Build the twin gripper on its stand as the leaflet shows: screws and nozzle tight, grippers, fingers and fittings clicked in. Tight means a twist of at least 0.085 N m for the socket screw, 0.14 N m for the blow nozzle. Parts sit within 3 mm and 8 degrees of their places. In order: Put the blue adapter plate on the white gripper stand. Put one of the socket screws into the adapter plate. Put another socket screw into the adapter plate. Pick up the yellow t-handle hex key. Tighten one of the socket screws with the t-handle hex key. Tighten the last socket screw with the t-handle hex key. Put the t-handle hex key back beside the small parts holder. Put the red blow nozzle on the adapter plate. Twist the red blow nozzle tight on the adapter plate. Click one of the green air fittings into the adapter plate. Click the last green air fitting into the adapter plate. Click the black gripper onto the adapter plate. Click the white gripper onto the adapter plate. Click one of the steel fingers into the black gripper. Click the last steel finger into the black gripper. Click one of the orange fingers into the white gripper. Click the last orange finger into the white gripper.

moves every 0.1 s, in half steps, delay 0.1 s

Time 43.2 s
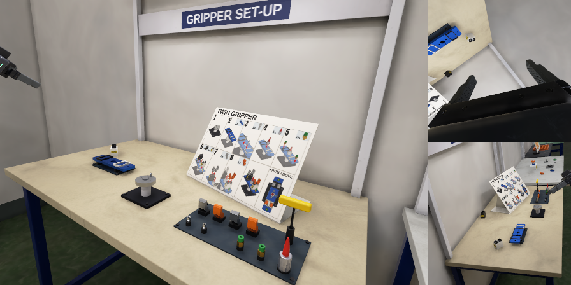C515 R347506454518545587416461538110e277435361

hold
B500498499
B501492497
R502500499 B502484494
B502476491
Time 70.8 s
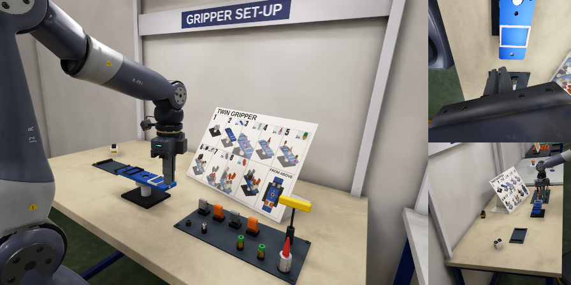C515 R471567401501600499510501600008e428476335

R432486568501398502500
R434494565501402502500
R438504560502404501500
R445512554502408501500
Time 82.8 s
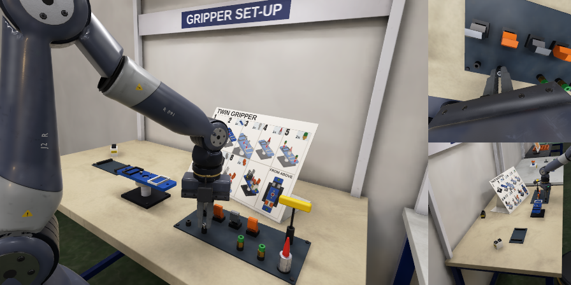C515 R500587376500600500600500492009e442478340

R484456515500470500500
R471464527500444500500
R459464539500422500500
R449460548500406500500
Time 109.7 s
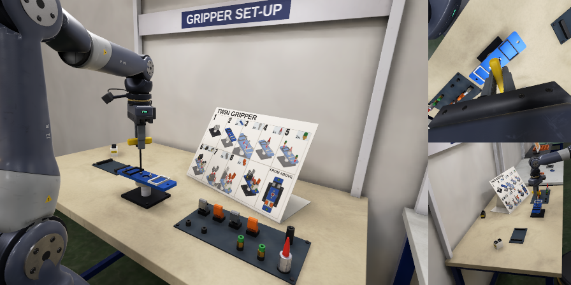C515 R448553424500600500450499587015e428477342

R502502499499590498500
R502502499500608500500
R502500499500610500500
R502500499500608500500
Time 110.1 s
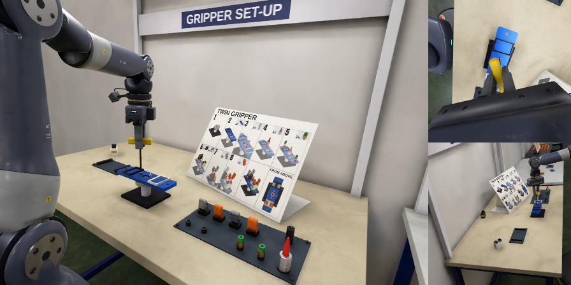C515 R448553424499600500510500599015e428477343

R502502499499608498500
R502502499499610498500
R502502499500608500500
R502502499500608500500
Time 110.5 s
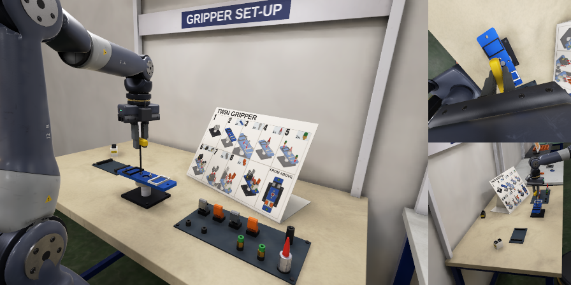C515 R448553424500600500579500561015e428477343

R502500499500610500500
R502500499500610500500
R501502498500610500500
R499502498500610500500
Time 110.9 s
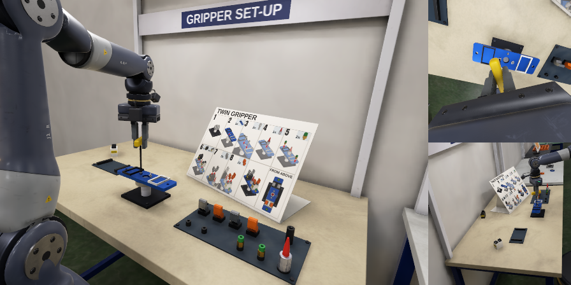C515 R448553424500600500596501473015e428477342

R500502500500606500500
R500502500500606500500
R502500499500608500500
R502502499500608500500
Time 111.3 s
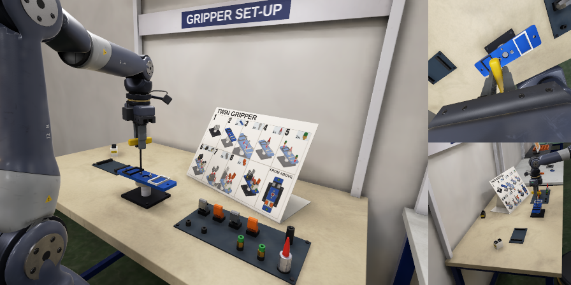C515 R448553424500600500556500417015e428477342

R502502499500606500500
R500500500500606500500
R500500500500610500500
R500500500500608500500
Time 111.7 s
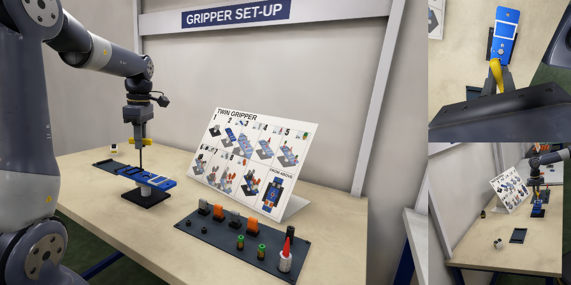C515 R448553424500600500479500402015e428477343

R502500499502610499500
R502502499502610499500
R502502499500610500500
R500500500500606500500
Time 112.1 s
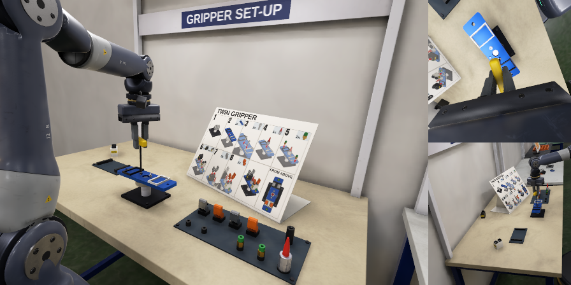C515 R448553424500600500414500448015e428477343

R500500500500600500500
R500494500502564499500
R502486499502518499500
R502486499502458499500
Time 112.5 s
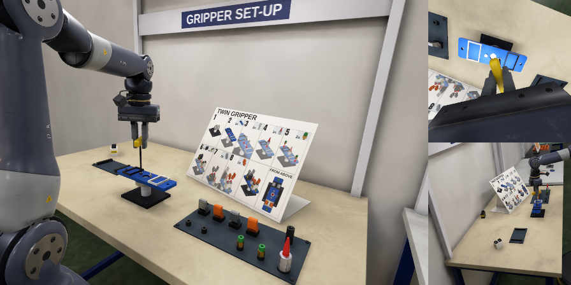C515 R448552424500600500400500503015e428477343

R501494498500414500500
R499498498500394500500
R499500498500392500500
R499500498500392500500
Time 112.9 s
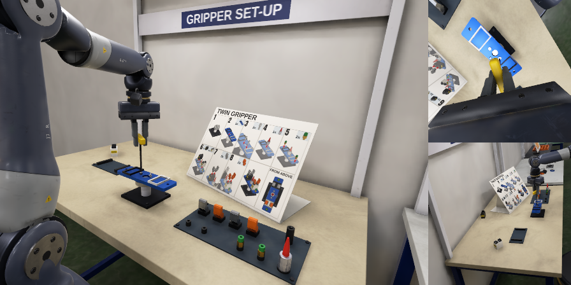C515 R448551424500600501417500444015e428477342

R502500499500392500500
R502498499500392500500
R501498498500392500500
R499500498500390500500
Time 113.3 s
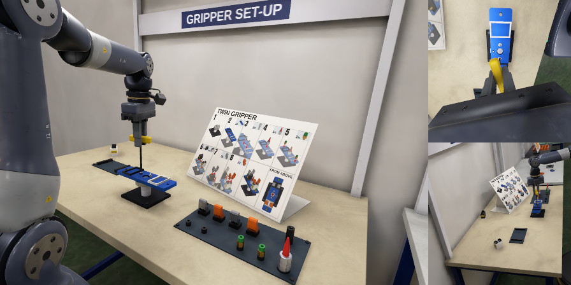C515 R448551424500600500494500400015e428477342

R499500498500392500500
R502500499500392500500
R502498499501392502500
R502498499501392502500
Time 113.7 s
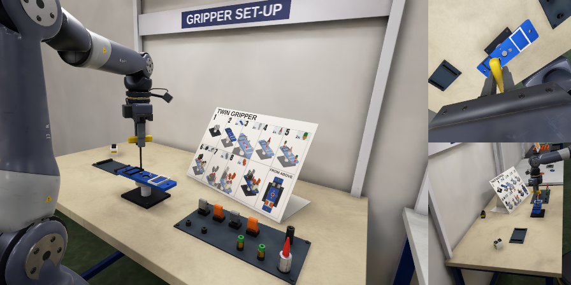C515 R448551424500600500567500426015e428477342

R499498498502392499500
R499500498502392499500
R501500498500392500500
R502500499500390500500
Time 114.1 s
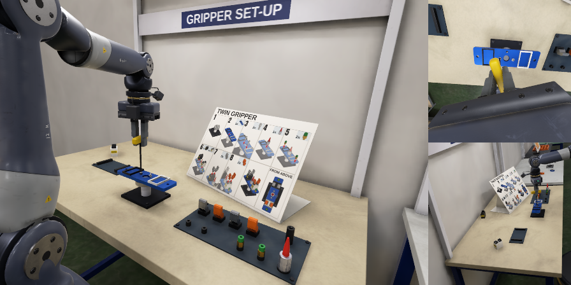C515 R448551424500600500600500499015e428477342

R502498499502392499500
R499498498502390499500
R499498498499392498500
R499500498499392498500
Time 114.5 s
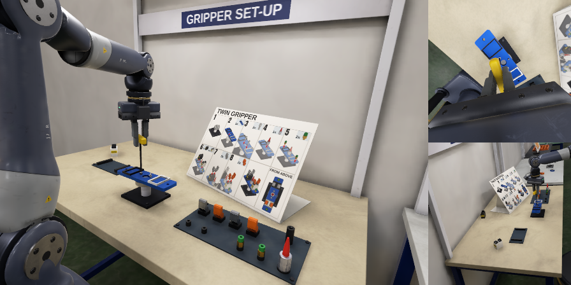C515 R448551424500600500570500571015e428477342

R502500499500392500500
R501498498502390499500
R501498498502392499500
R499500498500390500500
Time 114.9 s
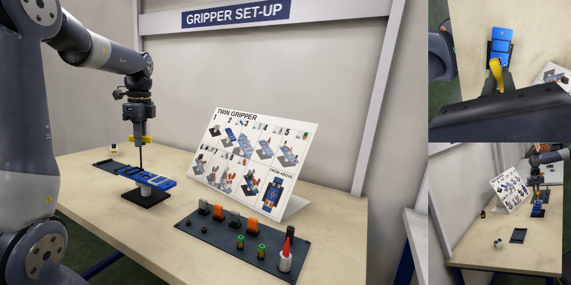C515 R448551424500600501507499600015e428477342

R500500500500400500500
R500502500500436500500
R501504498500476500500
R501508498
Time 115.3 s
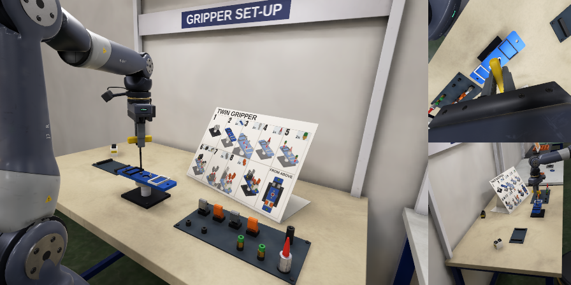C515 R448552424500600500451500587015e428477342

R502508499
R502506499
hold
hold
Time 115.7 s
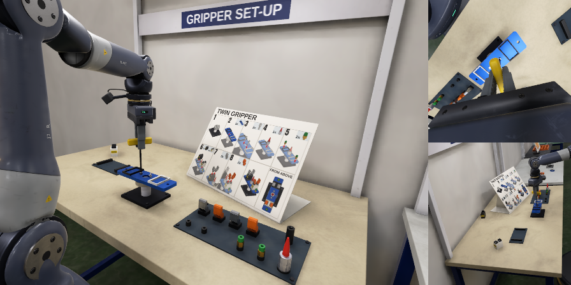C515 R448553424500600500450500587015e428477343

R502500499502546499500
R502500499500590500500
R502500499500606500500
R500500500499608498500
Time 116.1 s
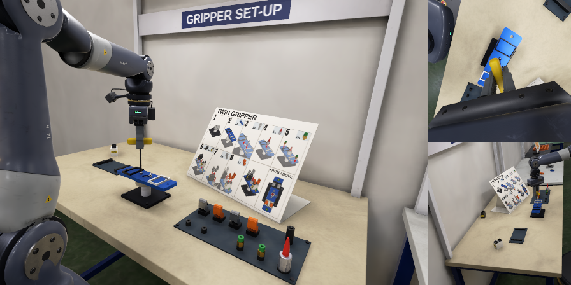C515 R448553424499600500490500600015e428477343

R500500500499608498500
R502500499500606500500
R502500499500608500500
R501500498500608500500
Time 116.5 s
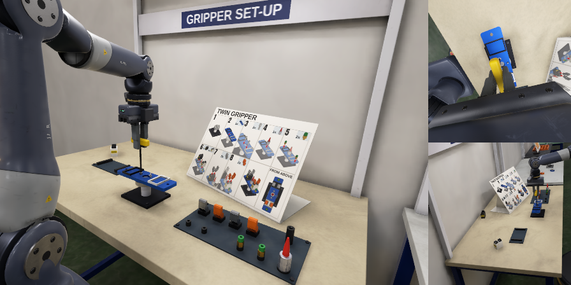C515 R448553424500600500573500568015e428477343

R501500498500608500500
R501500498500610500500
R502500499500608500500
R502500499500608500500
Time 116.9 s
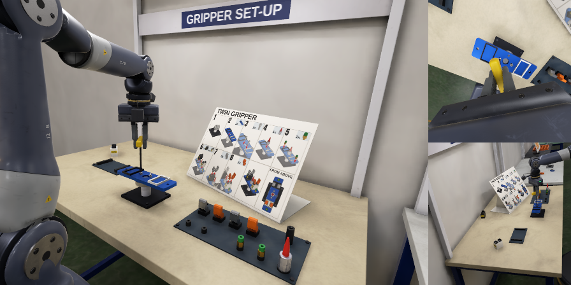C515 R448553424500600501600500494015e428477342

R502500499500606500500
R500502500500610500500
R500500500500608500500
R500500500500608500500
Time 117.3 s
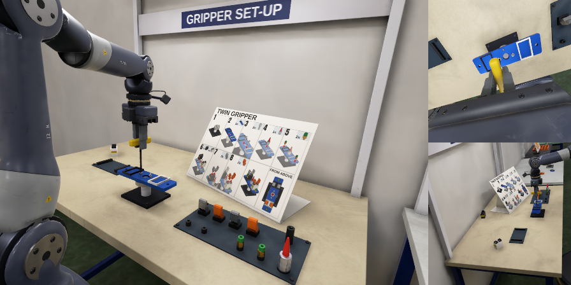C515 R448553424500600500572500430015e428477343

R502500499500608500500
R502500499500608500500
R502500499500610500500
R499500498500610500500
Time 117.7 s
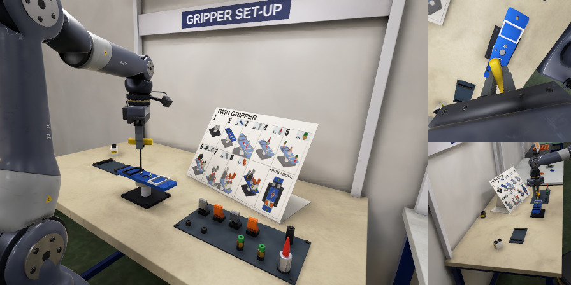C515 R448553424500600500488500401015e428477343

R499500498502606499500
R500500500500606500500
R502500499500610500500
R502500499500610500500
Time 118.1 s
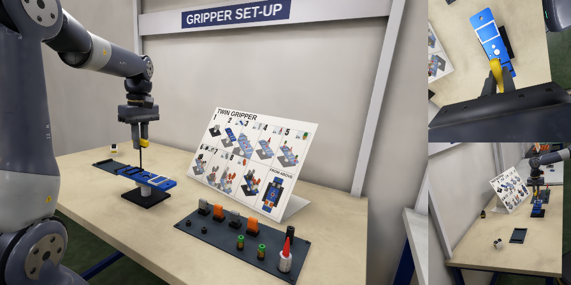C515 R448553424500600500427500432015e428477343

R502500499502608499500
R500500500500600500500
R500494500500564500500
R500486500500516500500
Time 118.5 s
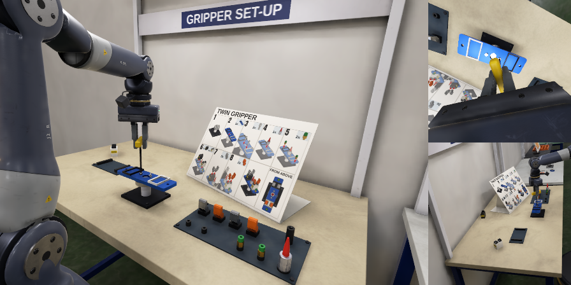C515 R448553424500600500400500500015e428477343

R502486499502458499500
R501494498502414499500
R501498498500396500500
R499500498500392500500
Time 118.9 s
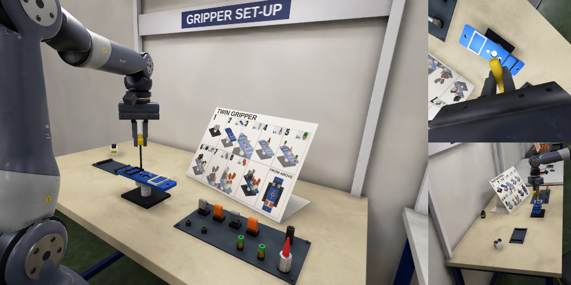C515 R448551424500600500412500452015e428477342

R499500498500394500500
R499498498500392500500
R502498499500392500500
R502500499500392500500
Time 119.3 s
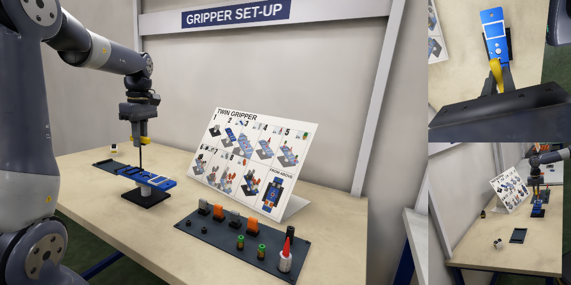C515 R448551424500600500464500407015e428477342

R501500498500394500500
R499500498500392500500
R500498500501392502500
R502498499501394502500
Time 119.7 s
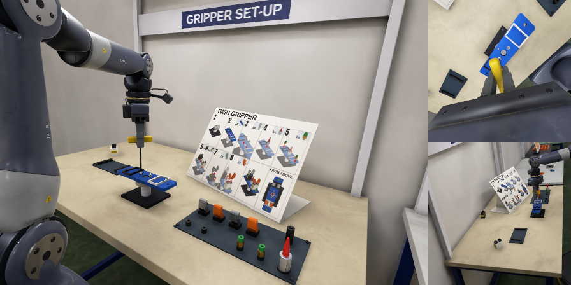C515 R448551424500600500552500415015e428477342

R501500498502394499500
R501500498502392499500
R499498498500392500500
R502498499500390500500
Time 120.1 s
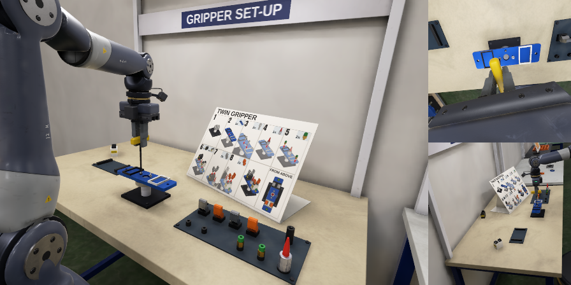C515 R448551424500600500598500478015e428477342

R502500499501392498500
R501500498502392499500
R499498498500390500500
R499498498500392500500
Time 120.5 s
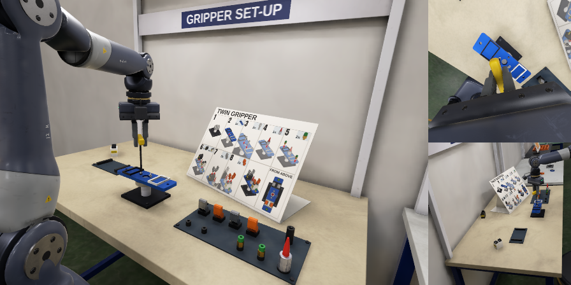C515 R448551424500600501588500547015e428477342

R500500500500392500500
R502500499502392499500
R502498499502392499500
R499498498500392500500
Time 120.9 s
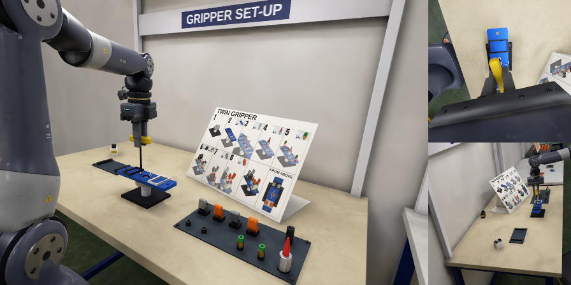C515 R448551424500600501527499596015e428477342

R499498498499390498500
R501500498502398499500
R501502498502438499500
R502504499500476500500
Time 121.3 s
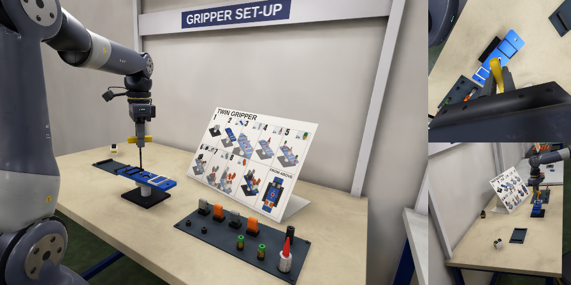C515 R448551424500600501454499589015e428477342

R500508500
R499510498
hold
hold
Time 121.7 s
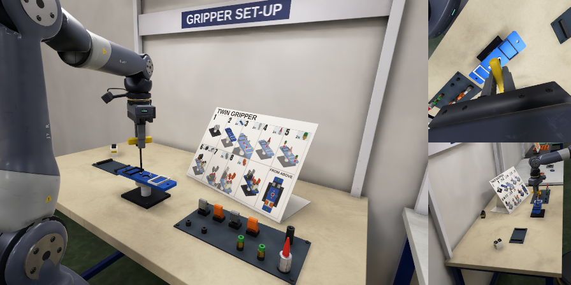C515 R448552424501600501450500586015e428477342

hold
R502500499
R502492499
R502484499
R499480498
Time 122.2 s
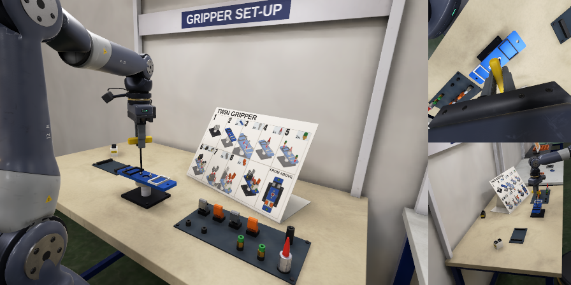C515 R448552424500600500450500587015e428477342

hold
hold
hold
R501506498
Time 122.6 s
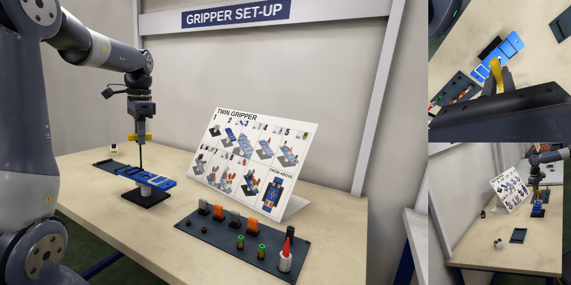C515 R448549424500600500450500587015e428477342

R499514498
R499518498
R500516500
R502508499
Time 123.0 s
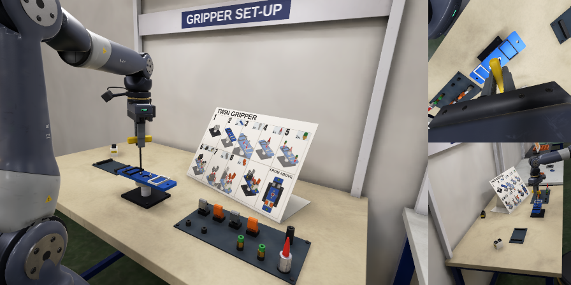C515 R448552424500600500450500587015e428477342

hold
hold
R502500499500544500500
R502500499500588500500
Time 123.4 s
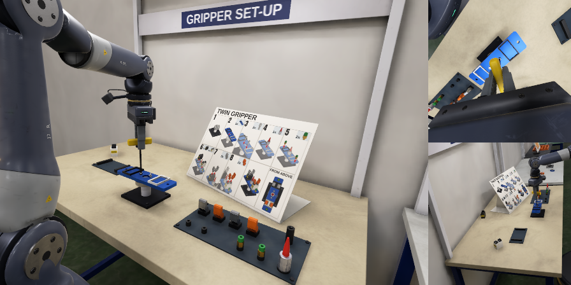C515 R448553424500600500450500587015e428477343

R501500498500606500500
R499500498499606498500
R500500500499608498500
R502500499500606500500
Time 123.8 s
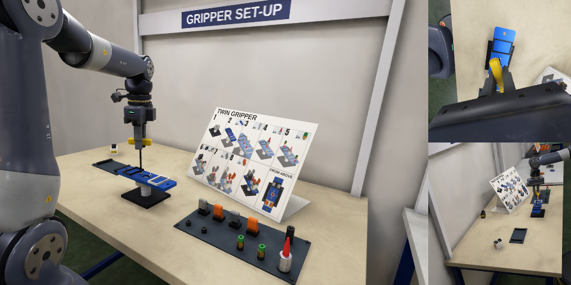C515 R448553424500600500520500598015e428477343

R502500499500606500500
R501500498500606500500
R501500498500606500500
R501500498500608500500
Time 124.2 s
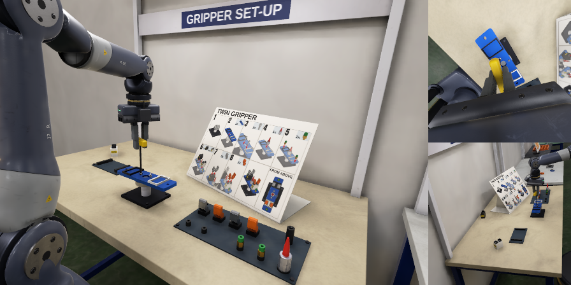C515 R448553424500600500584500555015e428477343

R500500500500606500500
R500500500500606500500
R500500500500606500500
R502500499500608500500
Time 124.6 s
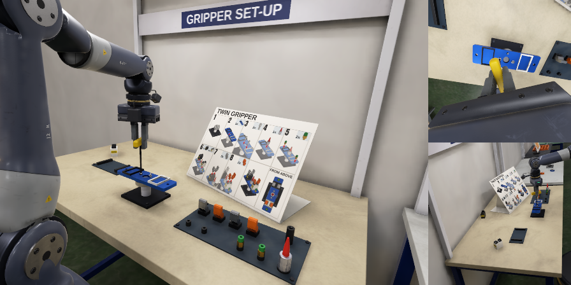C515 R448553424500600500598500478015e428477343

R501500498500606500500
R501500498500608500500
R499500498500606500500
R500500500500606500500
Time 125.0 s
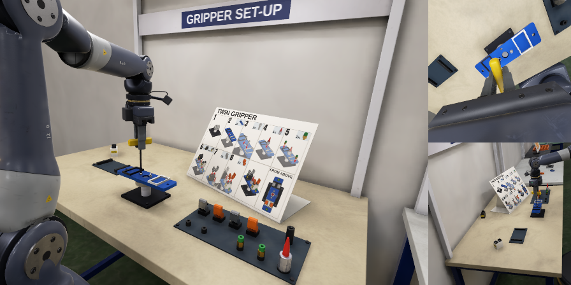C515 R448553424500600500551500414015e428477343

R500500500500608500500
R502500499501602502500
R501500498501564502500
hold
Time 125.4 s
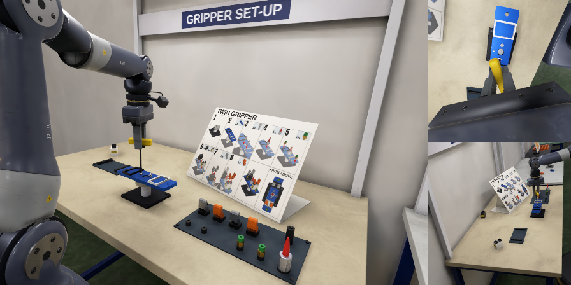C515 R448553424500600500478500402015e428477343

R500500500500506500500
hold
hold
R501500498500488500500
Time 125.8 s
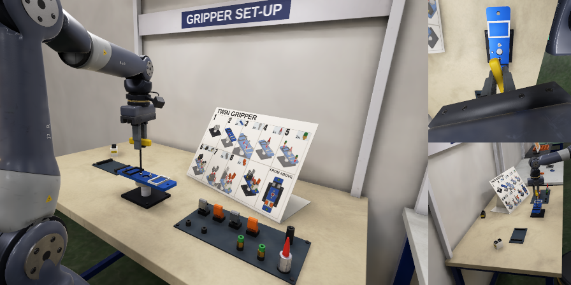C515 R448553424500600500468500405015e428477343

R501500498500476500500
R501492498500468500500
R501484498500462500500
R501484498500440500500
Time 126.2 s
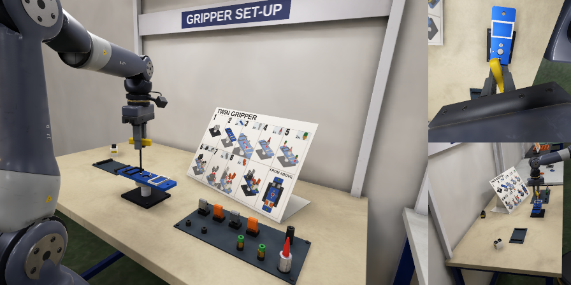C515 R448552424500600500487500401015e428477342

R503490497500416500500
R505494496500404500500
R507494496501400502500
R508494493501402502500
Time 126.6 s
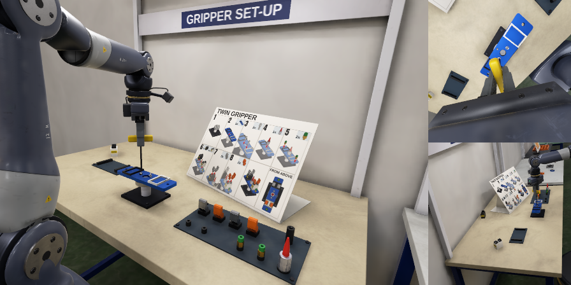C515 R449550423500600500548500412015e428477342

R508494493500402500500
R510494493500400500500
R512494492500402500500
R512496490502400499500
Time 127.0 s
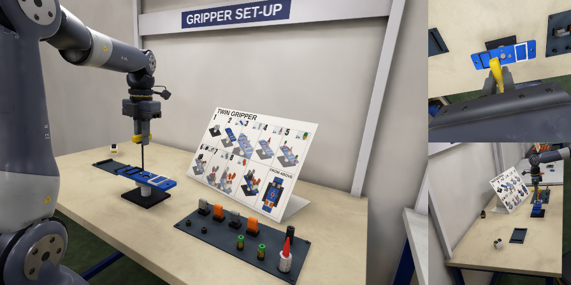C515 R450549422500600500591500458015e428477341

R512496490502402499500
R512496490500400500500
R512496490500398500500
R512496490500400500500
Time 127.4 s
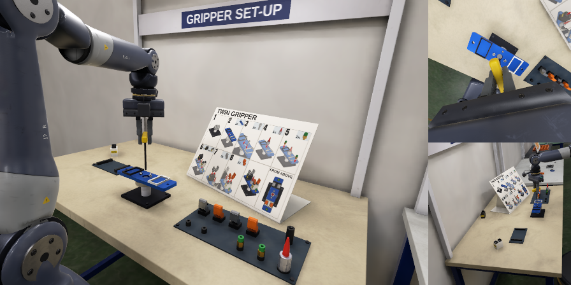C515 R453549420500600500595500531015e428477340

R510498493500402500500
R511498495500400500500
R508498493502400499500
R508498493502400499500
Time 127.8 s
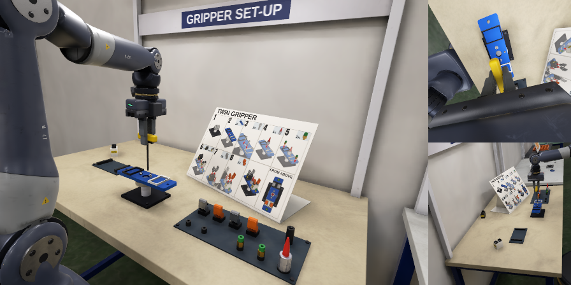C515 R455548419500600500541500591015e428477339

R507498494500402500500
R505496496500418500500
R505498496500438500500
R503498497500464500500
